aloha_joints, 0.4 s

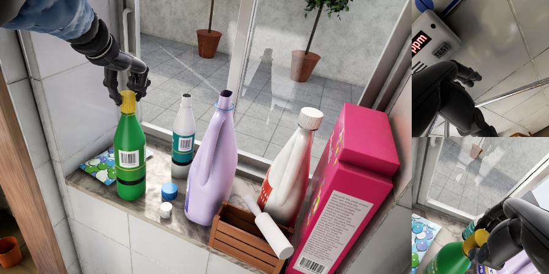R joints -30 107 16 122 55 -49 77, 457 -411 320, 7 5 -100, 96 -28 5, 28, tips 17 25 123, 25 68 125, 6 69 124, -14 42 56. L joints 84 53 -56 117 67 -99 55, 477 250 477, 0 0 -100, -100 0 0, 96, tips 17 13 122, 29 -106 123, 6 -107 125, -18 -107 121. Torso joints 605. Camera -23 -793 630, 78 28 -56, 40 -91 11
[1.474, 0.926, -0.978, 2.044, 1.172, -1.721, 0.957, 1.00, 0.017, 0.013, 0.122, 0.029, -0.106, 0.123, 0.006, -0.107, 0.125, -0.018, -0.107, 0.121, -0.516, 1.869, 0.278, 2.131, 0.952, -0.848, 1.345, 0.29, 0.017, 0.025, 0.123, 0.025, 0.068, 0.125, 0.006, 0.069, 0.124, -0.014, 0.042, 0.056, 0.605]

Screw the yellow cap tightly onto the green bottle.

[1.474, 0.926, -0.978, 2.044, 1.172, -1.721, 0.957, 1.00, 0.017, 0.013, 0.122, 0.029, -0.106, 0.123, 0.006, -0.107, 0.125, -0.018, -0.107, 0.121, -0.778, 2.157, 0.492, 2.114, 1.029, -1.282, 2.151, 0.13, 0.018, 0.038, 0.121, 0.025, 0.061, 0.123, 0.006, 0.063, 0.123, -0.013, 0.042, 0.056, 0.604]
